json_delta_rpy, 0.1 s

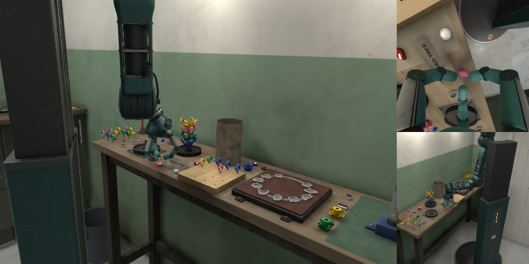R 186 282 878, 0 0 -100, -93 37 0, 25, tips 0 -21 136, 18 11 136, -18 11 136. Base. Camera -3 -682 1254, 31 91 -27, 95 -32 3

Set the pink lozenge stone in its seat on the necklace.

{}
